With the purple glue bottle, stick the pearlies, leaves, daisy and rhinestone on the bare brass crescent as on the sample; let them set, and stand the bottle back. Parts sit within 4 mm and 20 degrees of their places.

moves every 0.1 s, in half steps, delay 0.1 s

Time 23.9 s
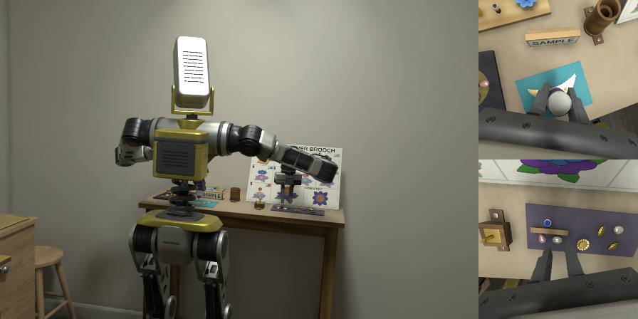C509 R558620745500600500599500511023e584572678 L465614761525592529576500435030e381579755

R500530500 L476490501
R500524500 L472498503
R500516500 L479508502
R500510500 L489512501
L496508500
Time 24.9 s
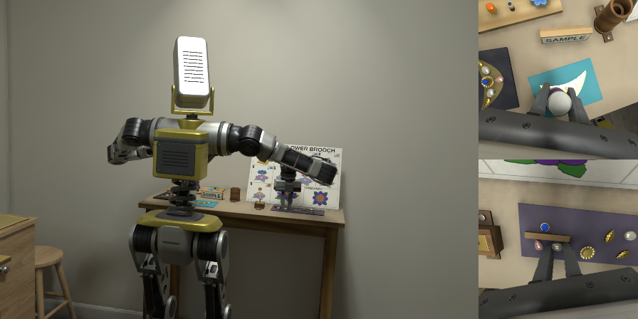C509 R559628745500600500599500511018e583574677 L457613763525592529576500435030e373577752

L488506515
R500498500 L493512508
R500482500
R496460502502500499500 L498500501
R484440504506504499500 L498478501
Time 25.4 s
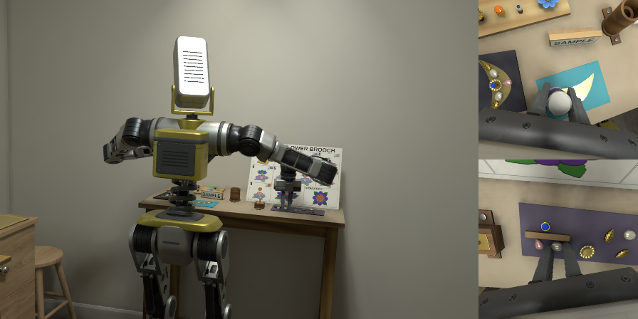C509 R558626745500600500599500511018e583574677 L454614767525592529576500435030e369577750

R465428506512506501500 L496458502500496500500
R430440513517508503500 L481444512500488500500
R395460519522512504500 L462442522498478501500
R375480523525514505500 L445458532498472501500
R368492522525514505500 L434480538499470503500
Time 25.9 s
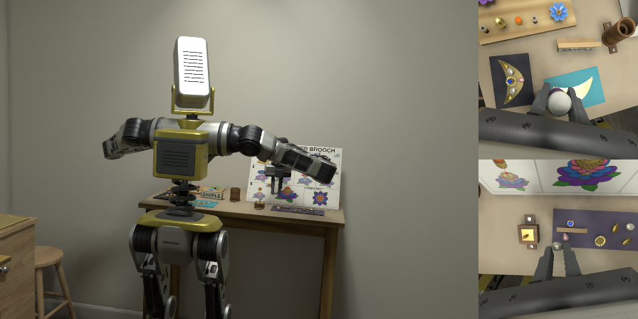C509 R543611748499599514600500505018e582574682 L450603769522593531581499442030e368571752

R365498521521516507500e447550581 L430490540499468503500
R367500520515516508500e440532595 L433492540500468500500e459478471
R366500518505516506500e432506610 L433492540500468500500
R367500516496516506500e425480618 L430492540503468501500
R368500513487516505500e414460619 L432492539503472501500
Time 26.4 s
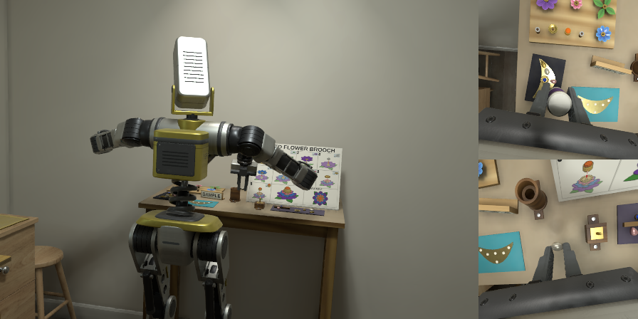C509 R506610754498595530599505490018e567584706 L431599780512593535595500469030e357566746

R369500510479516504500e405444613 L436494537502474499500
R370500509477514503500e397434599 L446494531502480499500
R377502508474514502500e393444576 L460494522502488499500
R392512507476512501500e396478548 L479496513501494502500
R411524505480508501500e410504525
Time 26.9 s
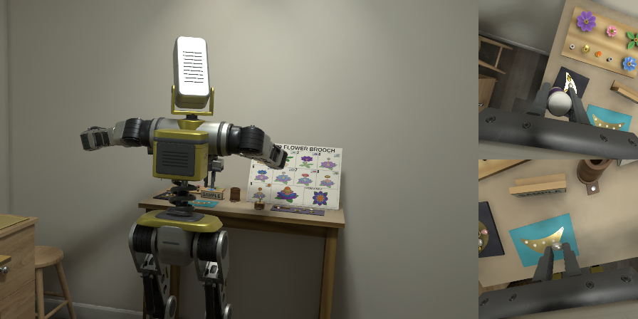C509 R471610757500599512597503475018e540569735 L415597789504592538599500489030e349562739

R441542503485506501500 L500500500500500500500
R465552502490506503500
R485548501496504502500
R496536500
R500520500
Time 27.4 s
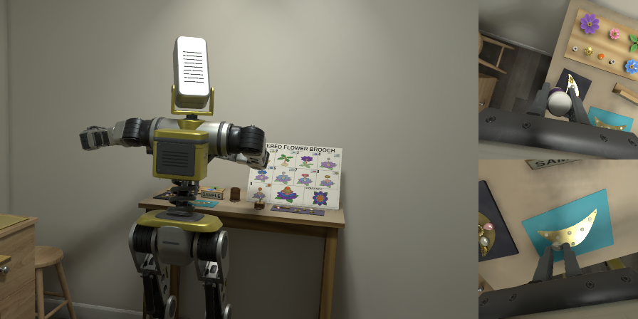C509 R456621758500600500595500469018e525573738 L415597790504592538600500490030e349562739

hold
hold
hold
R503510501498508501500
R503520501498514501500
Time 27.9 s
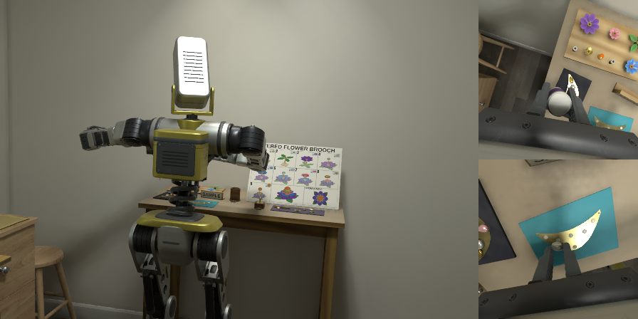C509 R456623758500600501595500469018e525574738 L415597790504592538600500490030e349562739

R503520501500510500500
R500514500
R500510500
R500506500500500500510
R500502500500500500504
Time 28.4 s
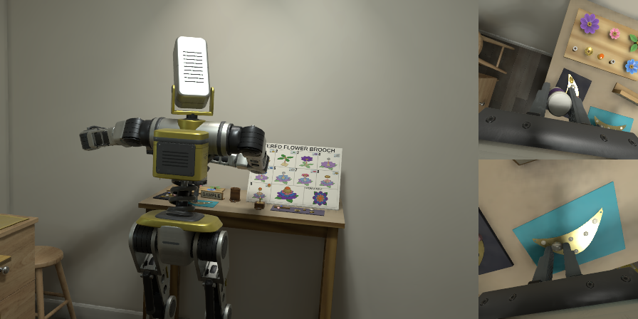C509 R456628758500600500593500463018e525577737 L415597790504592538600500490030e349562739

R500502500
hold
R500498500
R500484500
R502464499500498500500
R511444499504496500500
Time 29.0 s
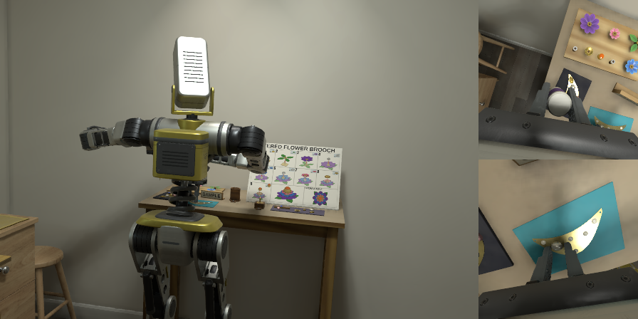C509 R456626758500600500593500463022e525576737 L415597790504592538600500490030e349562739

R527432500512492501500
R559438497519488502500
R590452497523486502500
R611474493527482500500
R621492491526480498500
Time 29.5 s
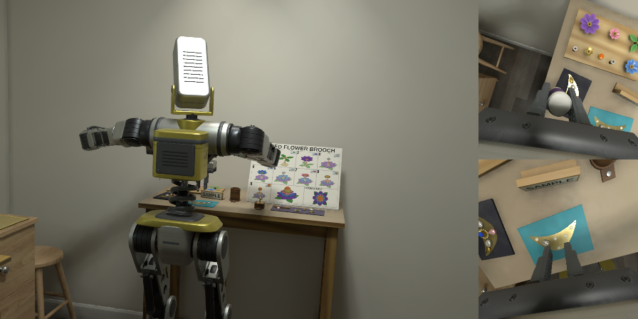C509 R469611758498599513596506471022e539569736 L415597790504592538600500490030e349562739

R624498489521480498500
R623500487514478497500
R625500486505478493500
R627502485498480492500
R627502481489480492500
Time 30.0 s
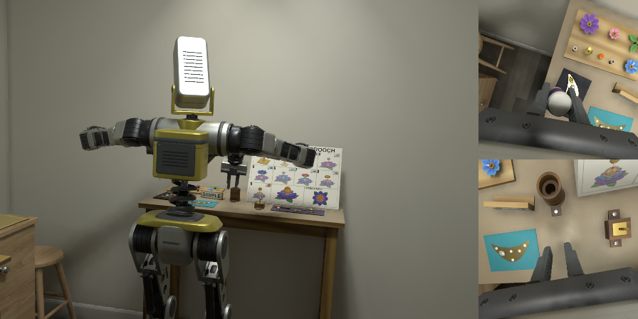C509 R499610755496595530599507491022e572565712 L415597790504592538600500490030e349562739

R626502479480480492500
R620502480476480492500
R614502481474482493500
R603504482477486494500
R586512484482488496500
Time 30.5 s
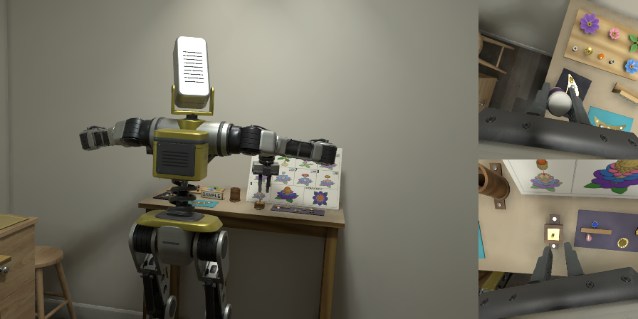C509 R536610749498599512599501510022e585557688 L415597790504592538600500490030e349562739

R560528490487490497500
R537542493490492498500
R519542497495496498500
R506532499
R500518500
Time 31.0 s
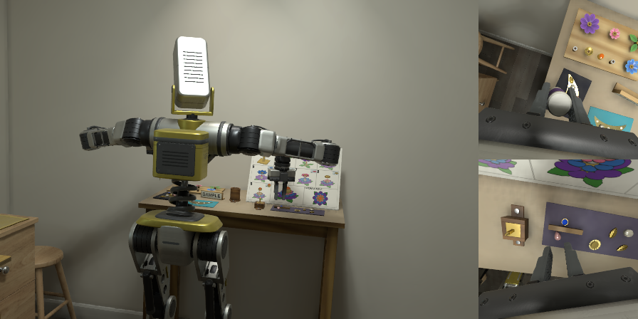C509 R551618746499600500598501518022e586557683 L415597790504592538600500490030e349562739

hold
hold
hold
hold
R500514500500498500500
R500528500e498502505
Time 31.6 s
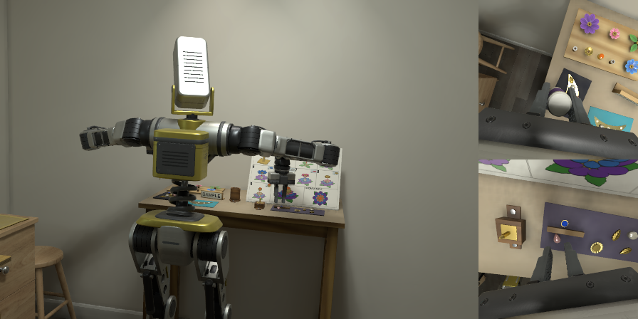C509 R551620746500600500598500518022e586558683 L415597790504592538600500490030e349562739

R500530500
R498522501
R497516499
R500510500
hold
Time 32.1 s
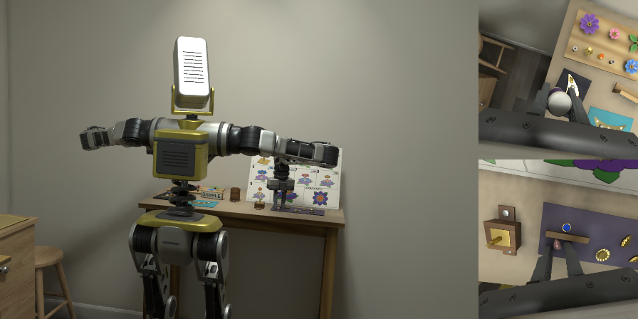C509 R551627746500600500598500519022e586559684 L415597790504592538600500490030e349562739

R500502500500500500487
hold
hold
hold
R500498500
R500484500
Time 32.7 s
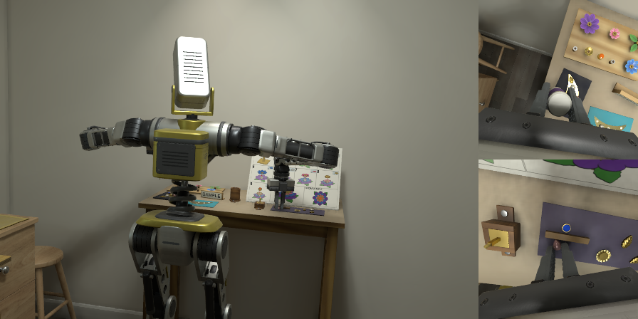C509 R551627746500600500598500519013e586560684 L415597790504592538600500490030e349562739

R497464499
R489446501504502500500
R475436504512506501500
R445440507517508503500
R413454510522510504500
